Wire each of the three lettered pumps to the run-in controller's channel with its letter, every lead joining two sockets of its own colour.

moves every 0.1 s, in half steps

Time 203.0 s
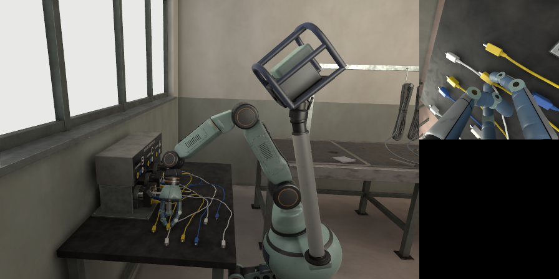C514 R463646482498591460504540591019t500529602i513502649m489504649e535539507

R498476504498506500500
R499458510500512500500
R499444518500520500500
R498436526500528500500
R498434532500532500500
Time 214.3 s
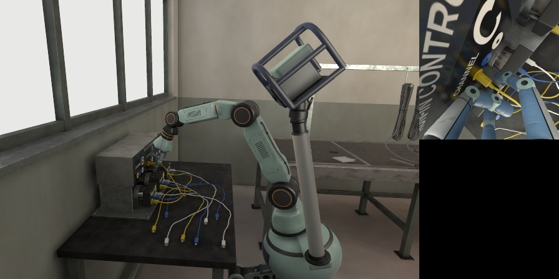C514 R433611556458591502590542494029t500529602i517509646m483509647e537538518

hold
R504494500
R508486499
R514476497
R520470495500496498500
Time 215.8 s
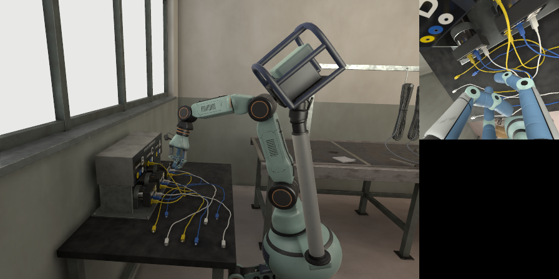C514 R462606535478596483585528545029t500529602i517509646m483509647e553531510

R543514455503464488500
R533520452503464488500
R519526447503466488500
R506532443503464490500
R498538442505464490500
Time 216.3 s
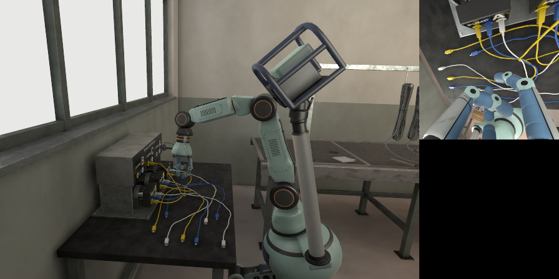C514 R468613521494598482568518572029t500529602i517509646m483509647e554530509

R494540440505464492500
R492540438505464492500
R492540438505466492500
R494540438507466492500
R494540440508464494500
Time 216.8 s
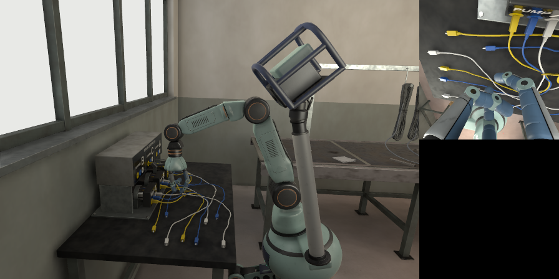C514 R467624505507599489541507591029t500529602i517509646m483509647e546533508

R494542444508466495500
R495542450508468495500
R498542462508470495500
R498538476506476498500
R499528488504484498500
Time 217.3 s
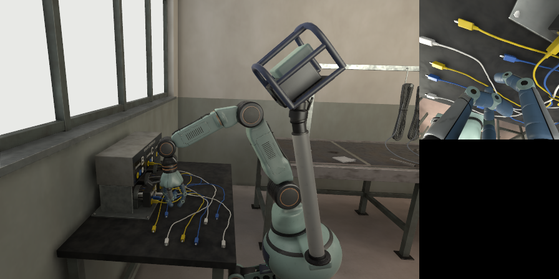C514 R466634495512599498516500599029t500529602i517509646m483509647e538537505

R500518496502490498500
R500510500
hold
hold
hold
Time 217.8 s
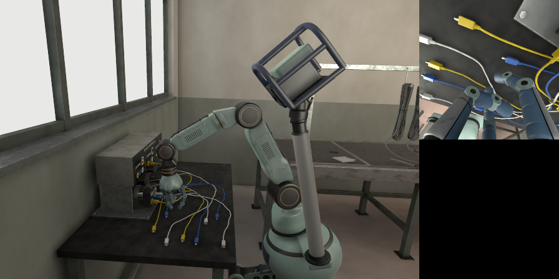C514 R466636495513599499513499599029t500529602i517509646m483509647e537538505

hold
hold
Ri515509500m486508500
Ri522513504m479512504
Ri525515504m475515504
Ri525515501m475515501
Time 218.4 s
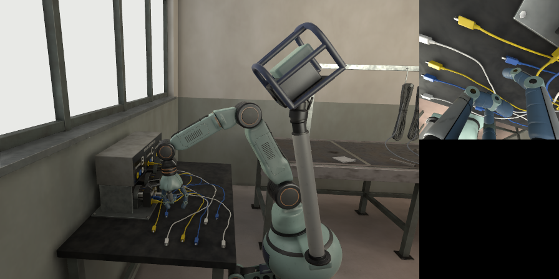C514 R466636495513599499513499599057t500529602i536520650m465520650e537538505

Ri524514498m476514498
Ri521512496m479512496
hold
hold
Rm497502499
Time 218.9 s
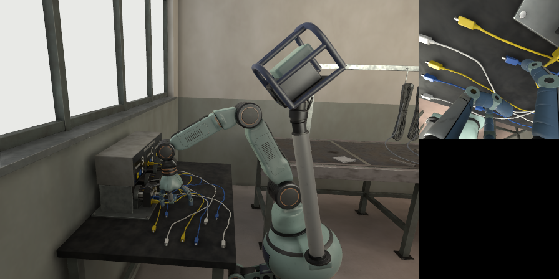C514 R466636495513599499513499599098t500529602i562536647m439535647e537538505

hold
hold
Rt500499498
hold
R500510500
R498522502500498502500
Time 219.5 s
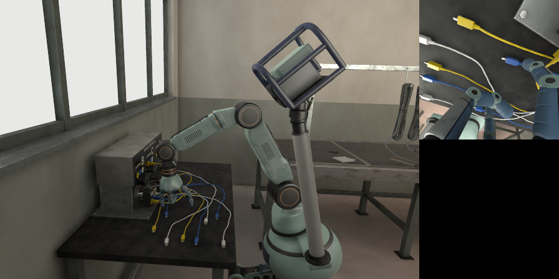C514 R466638495513599499512499599099t500528600i563536646m438536647e537538505

R498532502
R498534502t500500501
R498530500
R500522500
R502514500t500501501
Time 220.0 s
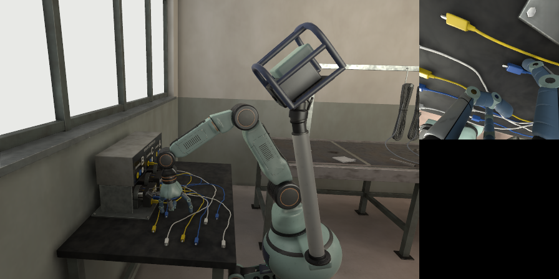C514 R466645495513599499512499599099t500528601i563536646m438536647e534539504

R504508500t500501502
R510502499
R518500499
R520500499t500499498
R520500499t500499497
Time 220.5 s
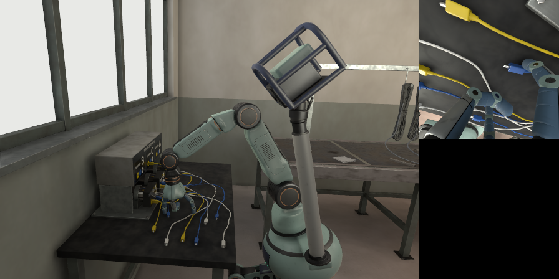C514 R470646495512599499512499599100t500528602i563536646m438536647e536538504

R520500499
R518498499
R514496499
R508492499
R504478500t500500501
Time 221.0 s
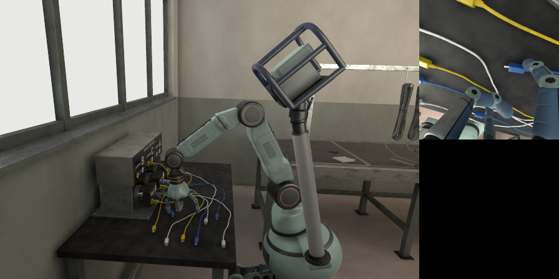C514 R474644495512599499512499599099t500528600i563536646m438536647e539536505

R502464500
R502462500t500500501
R502468500t500501501
R502482500t500501502
hold
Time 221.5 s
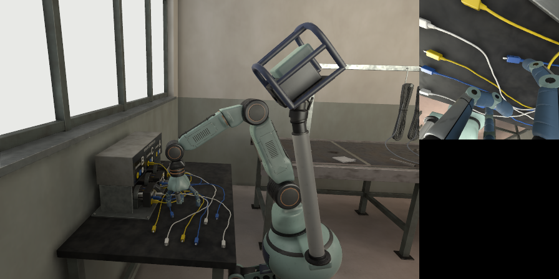C514 R474637495512599499512499599100t500529602i563536646m438536647e543534505

hold
R498500500t500499498
hold
R500500500t500499498
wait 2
Ri492495500m509495500
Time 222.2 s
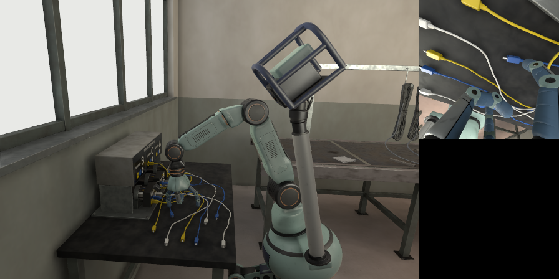C514 R474637495512599499512499599099t500528600i563536646m438536647e543534505

Ri477487502m523487502
Rt500500501i475485502m525485502
Ri478488501m522487501
Rt500501501i481489500m519489499
Rt500501501i482490499m519489498
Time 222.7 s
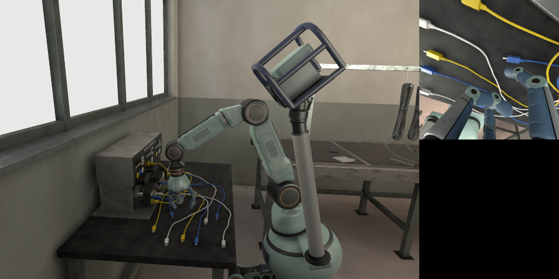C514 R474637495512599499512499599051t500528601i532518648m469518648e543534505

Ri483490498m517490498
Rt500500501i487493499
Ri492496499
hold
hold
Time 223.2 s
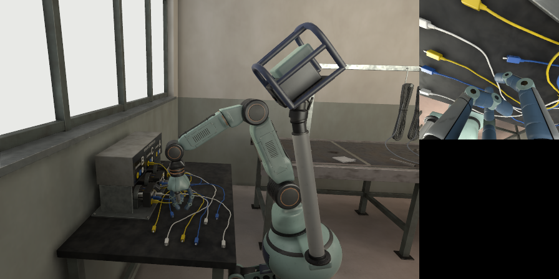C514 R474637495512599499512499599029t500528603i517510647m483510647e543534505

R496500504496498502500
R491498511492494503500
R483498521486488505500
R476500528480482505500
R470500536476478506500
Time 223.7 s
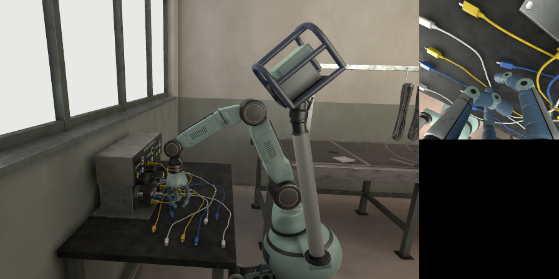C514 R470637499510599488501512599029t500528603i517510647m483509647e542535507

R469500540474476508500
R469500540472476506500
R468502538472476506500
R472508534474478506500
R480510525478482503500
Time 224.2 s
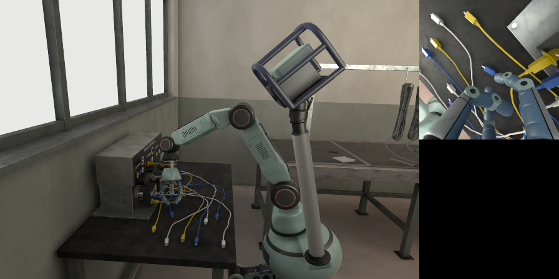C514 R462637509509594466480535591029t500528603i517510647m483509647e533540512

R489512515484488501500
R494510506490492501500
R498506502
hold
hold
hold
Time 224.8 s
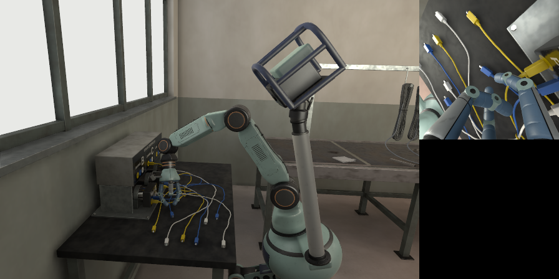C514 R461639510511591461475541588029t500528603i517510647m483509647e529543515

hold
R501508492
R505516484
R507524478
R506528476
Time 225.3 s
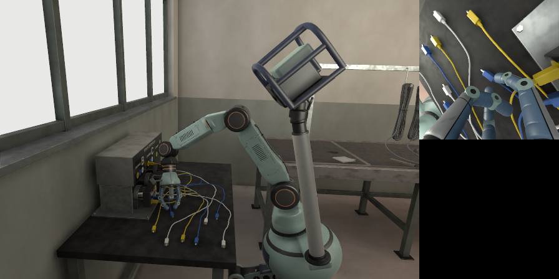C514 R462643506511591461475541588029t500528603i517510647m483509647e529543514

R503526482
R503520490
R502512494
R502508496
R500504500
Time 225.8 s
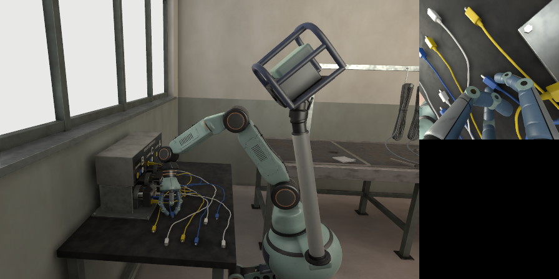C514 R462647504511591461475541588029t500528603i516510647m483509647e528544514

hold
hold
hold
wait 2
Ri492495500m509495500
Ri487492498m513493498
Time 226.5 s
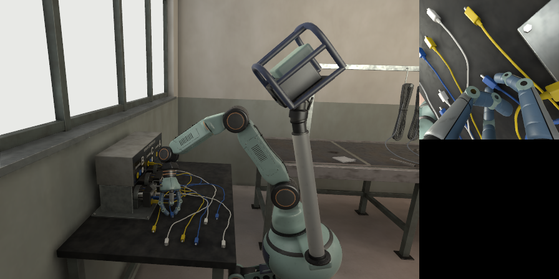C514 R462647504511591461475541588027t500528603i515509647m484509647e528544514

Ri488493497
Ri485492494m515493494
Ri483493492m518493492
Ri483495492m518495492
Ri483497492m517497492
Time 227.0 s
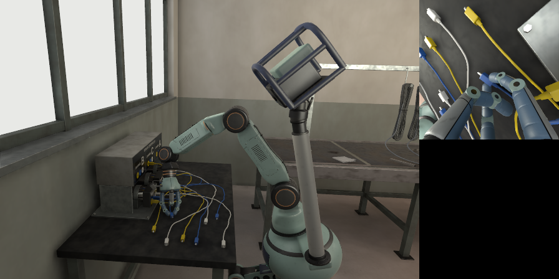C514 R462647504511591461475541588019t500528603i512501648m489501648e528544514

Rm517499493
hold
hold
R500496500
R500488500500502500500
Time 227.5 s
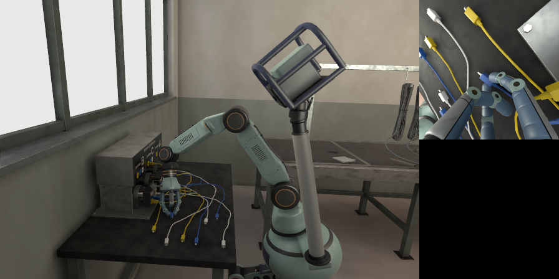C514 R462647504511591461475541588019t500528603i512501648m489501648e528544514

R500474504500506500500
R501464508500512500500
R501456512500520500500
R499448516500528500500
R499446522500534500500
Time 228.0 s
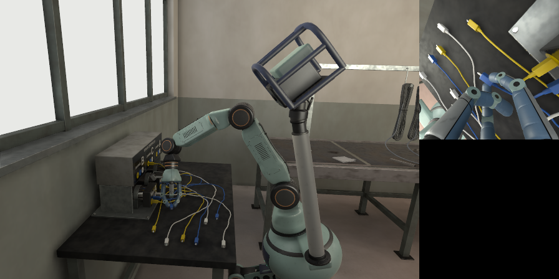C514 R462637506505591460488541591019t500528603i512501648m489501648e534539513

R498446524500536500500
R498448528500536498500
R498448530500536498500
R498452532500536500500
R498452534500536500500
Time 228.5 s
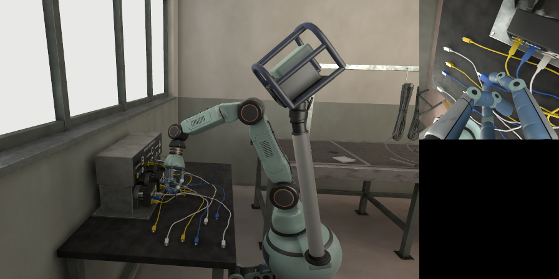C514 R461623514491591460520541589019t500528603i512501648m489501648e544534513

R498452536500536500500
R496454536502536500500
R496456536502536500500
R497460540500536500500
R495464544500536500500
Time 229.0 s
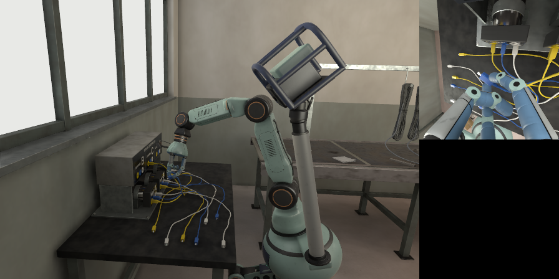C514 R460610524479592466549540578019t500528603i512501648m489501648e550532512

R493470549500536500500
R491474551500536500500
R489476553502534500500
R487478553502534500500
R485482553500536500500
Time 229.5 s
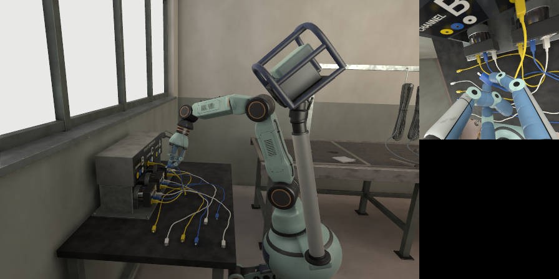C514 R457603539469592475571540558019t500528603i512501648m489501648e551531512

R483488553500538500500
R479492553500536500500
R475494552502536500500
R473496552502536500500
R473500550500536500500
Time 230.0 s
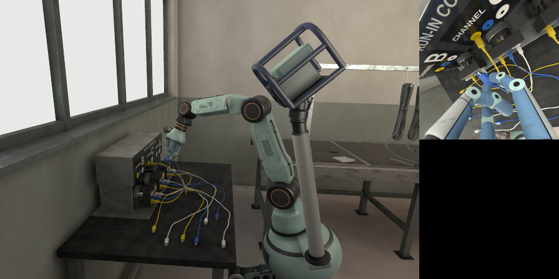C514 R451601553463592487587539530019t500528603i512501648m489501648e547533515

R473502550500536500500
R472510540500536500500
R470516530500534500500
R469522518502528500500
R469524510502522500500
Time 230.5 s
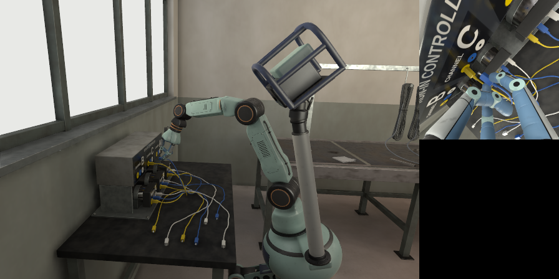C514 R443604563461592499592539502019t500528603i512501648m489501648e541536519

R472518504500516500500
R478512501500510500500
R484506501
R490502499
hold
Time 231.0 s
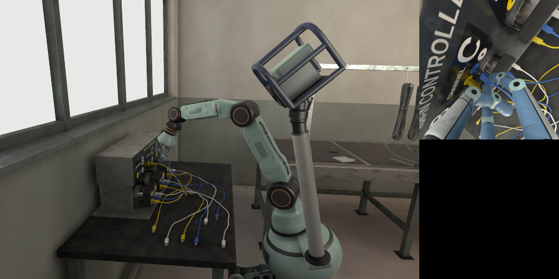C514 R438607564461592502592539494019t500528603i512501648m489501648e537539520

hold
hold
hold
hold
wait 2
R494500502500498498500
